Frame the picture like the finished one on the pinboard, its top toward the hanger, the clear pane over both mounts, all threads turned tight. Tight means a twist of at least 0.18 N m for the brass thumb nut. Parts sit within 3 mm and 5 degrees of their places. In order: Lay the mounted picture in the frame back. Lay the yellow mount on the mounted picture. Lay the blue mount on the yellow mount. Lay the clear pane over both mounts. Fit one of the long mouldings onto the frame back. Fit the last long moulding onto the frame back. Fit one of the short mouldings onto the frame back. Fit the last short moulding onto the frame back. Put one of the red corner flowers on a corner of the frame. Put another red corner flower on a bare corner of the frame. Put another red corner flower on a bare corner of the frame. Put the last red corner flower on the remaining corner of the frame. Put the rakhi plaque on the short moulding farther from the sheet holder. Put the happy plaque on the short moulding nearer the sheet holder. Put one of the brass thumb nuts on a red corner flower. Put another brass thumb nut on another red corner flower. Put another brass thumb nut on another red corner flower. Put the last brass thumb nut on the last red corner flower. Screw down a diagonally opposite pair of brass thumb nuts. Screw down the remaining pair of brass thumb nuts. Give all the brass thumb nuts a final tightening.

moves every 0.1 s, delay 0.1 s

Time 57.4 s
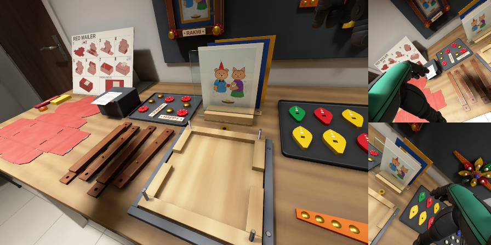C535 R540511301500600500533500594096t515488623i521606624m504606625r487607622l472604602e593496227 L418488306499600500466500406096t515512623i521394624m504394625r487393622l472396602e377499236 E521514

hold
R500497499 L500497499
R499490498e499497502 L499491497e498495501
R499481497501500500500e498490502 L499483496501500500500e495487501
R499474497e498482499 L498476496e494478499
R499471497501500499500e496478498 L499472497e496472497
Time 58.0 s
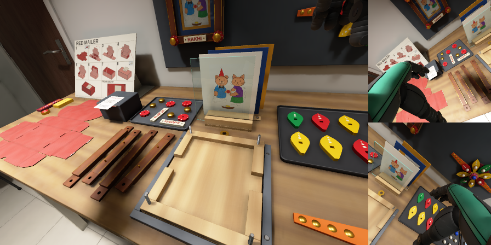C534 R541511303500600500534499594096t515488623i521606624m504606625r487607622l472604602e593500230 L419488308499600501466500406096t515512623i521394624m504394625r487393622l472396602e377502238 E521514

R500471498e495477498 L499470498e498469497
R500474500500500500500e495477496 L500473500e497470496
R500476501e496476495 L500476501e497471495
R500477500e496477495 L501478500e497473495
R500478500e496478495 L500477500e497473495
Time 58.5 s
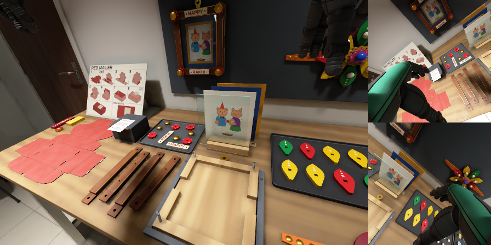C529 R544516311501600501534499594096t515488623i521606624m504606625r487607622l472604602e594506236 L422493318499600501465500406096t515512623i521394624m504394625r487393622l472396602e379504247 E521514

R501478500e496478495 L500478500e497474495
R500479500e496478495 L500479501e497474495
R500480501e496478495 L501480501e497475496
R500480501e496478496 L501479501e498474496
R501479501e496479496 L501478501e498474496
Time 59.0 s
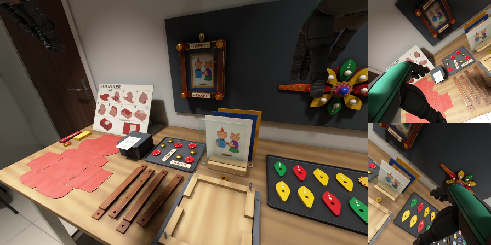C526 R547521318501600501535499594096t515488623i521606624m504606625r487607622l472604602e595511241 L426498325499600501465500407096t515512623i521394624m504394625r487393622l472396602e380508252 E521514

R501480501e496479497 L500479502e499474497
R501482501499500500500e496480497 L501481502e498475497
R501487502e497482497 L501486502e497479498
R501492502e499489499 L501492502499500500500e497486500
R500499502 L500498502e498495502
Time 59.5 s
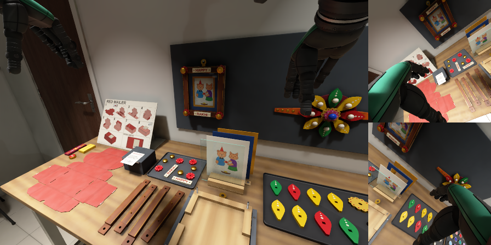C522 R550526325501600500535500594096t515488623i521606624m504606625r487607622l472604602e595515245 L429503333499600500464500407096t515512623i521394624m504394625r487393622l472396602e382509258 E521514

R500501501
hold
hold
L500498499
hold
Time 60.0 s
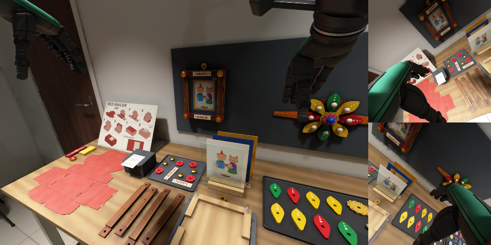C522 R551528326500600500535500594096t515488623i521606624m504606625r487607622l472604602e595516245 L429505334499600500464499407096t515512623i521394624m504394625r487393622l472396602e382509259 E521514

B500506496
B500516487
B501529477
B502540469
B502548463
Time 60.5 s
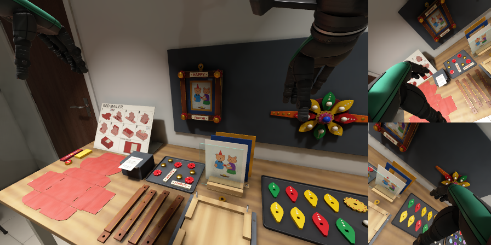C522 R551528326500600500535500594096t515488623i521606624m504606625r487607622l472604602e594516246 L429504334499600500464500407096t515512623i521394624m504394625r487393622l472396602e381509260 E521514

B502552460
B502552460
B502547463
B502539469
B501528477
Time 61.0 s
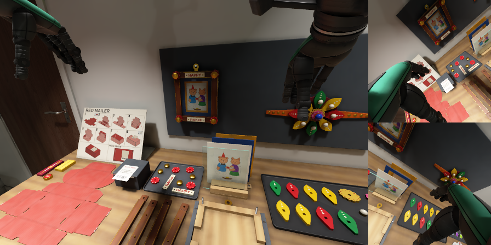C522 R551528326501600500535500594096t515488623i521606624m504606625r487607622l472604602e597515246 L429505334500600500464499407096t515512623i521394624m504394625r487393622l472396602e384509257 E521514

B501516488
hold
hold
hold
hold
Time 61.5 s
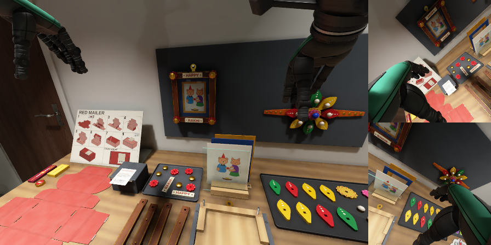C522 R551528326500600500535500594096t515488623i521606624m504606625r487607622l472604602e595515246 L429504334499600500464499407096t515512623i521394624m504394625r487393622l472396602e381509259 E521514

hold
hold
hold
hold
hold
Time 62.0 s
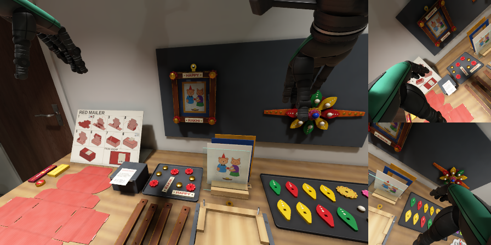C522 R551528326501600500535500594096t515488623i521606624m504606625r487607622l472604602e595515245 L429504334499600500464499407096t515512623i521394624m504394625r487393622l472396602e382509259 E521514

E504510
E515534
E527563
E534581
E532576
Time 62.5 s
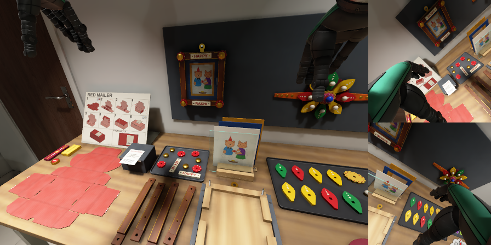C530 R557524322501600500541500591096t515488623i521606624m504606625r487607622l472604602e597512240 L436501338499600500459499409096t515512623i521394624m504394625r487393622l472396602e384506266 E525522

hold
hold
hold
hold
hold
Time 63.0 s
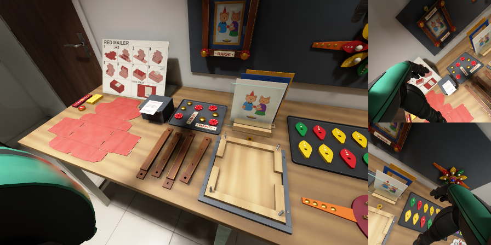C542 R566519318500600500549500587096t515488623i521606624m504606625r487607622l472604602e598506232 L447495344499600500450499413096t515512623i521394624m504394625r487393622l472396602e389500277 E530535

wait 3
Rr500497501
Ri501500500m501500500r500476499l501488505
Ri502500500m502500500r501442481l505457504
Ri502500500r502440455l507437480
Rr503463450l505450456
Rl503478458
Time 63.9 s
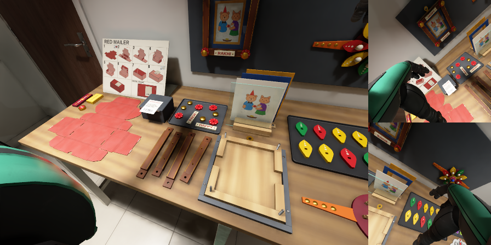C542 R566519318500600500549500587096t515488623i523605624m506606625r489543591l478547596e598506232 L447495344499600500450499413096t515512623i521394624m504394625r487393622l472396602e389500277 E530535

Rl501498478
Rl500502493
Rr500500498l500501496
R499501500500500501500r500500498l500501497
R497503499500499502500r500500497
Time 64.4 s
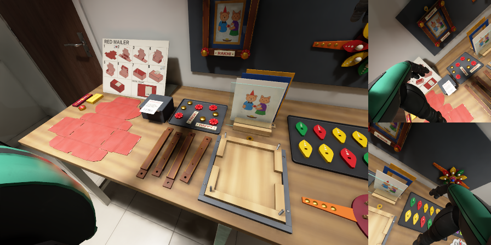C542 R566519318500600500549500587096t515488623i523606624m506606625r490540569l479539561e598506232 L447495344499600500450499413096t515512623i521394624m504394625r487393622l472396602e389500277 E530535

R494505499499498505500e502501498
R490508498498496507500e503501496
R487510498498496510500e504502495
R483512496498495513500e505504495
R480512495497495516500e506505494
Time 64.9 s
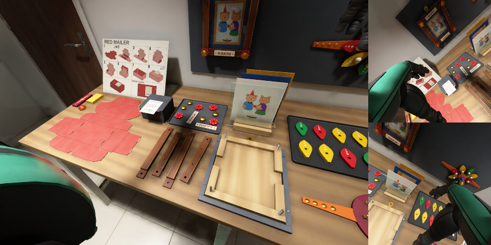C542 R561523317489599497544507589096t515488623i523606624m506606625r490540567l479539560e599507231 L447495344499600500450499413096t515512623i521394624m504394625r487393622l472396602e389500277 E530535

R477513493496494519500e507506493
R473512491496495522500e507505492
R470510489496495525500e508506491
R468507488495496527500e509507489
R468502487494498531500e509507488
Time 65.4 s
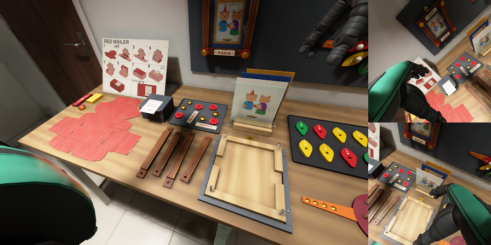C542 R547528312455589489530527592096t515488623i523606624m506606625r490540567l479539560e602510227 L447495344499600500450499413096t515512623i521394624m504394625r487393622l472396602e389500277 E530535

R467498485492499534500e509509489
R469491485491501536500e510511487
R472484487490503538500e510510485
R478478490489506541500e510511484
R484471494487509543500e510510482
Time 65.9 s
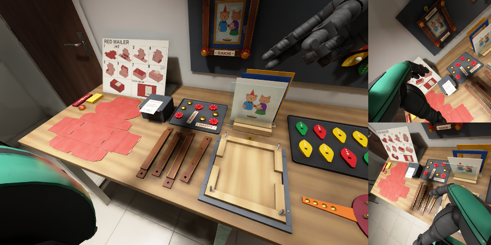C542 R530523305413546480507551586096t515488623i523606624m506606625r490540566l479539560e607514221 L447495344499600500450499413096t515512623i521394624m504394625r487393622l472396602e389500277 E530535

R493467499485512545500e509511483
R502463505483515546500e508509482
R514464511480518547500e508512480
R526463518478521547500e508511480 Le501499500
R538469523476523548500e508512480
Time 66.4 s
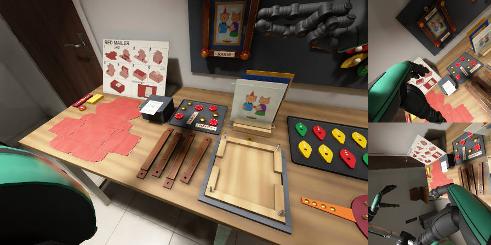C542 R531501310408461507476569568096t515488623i523606624m506606625r490540566l479539560e612520211 L447496344499600500450499413096t515512623i521394624m504394625r487393622l472396602e389500277 E530535

R549478526473524549500e507511480
R557490527470526549500e506509479
R562506525467526548500e505509479
R563522520464526547500e503508479
R561537512462525546500e504506479
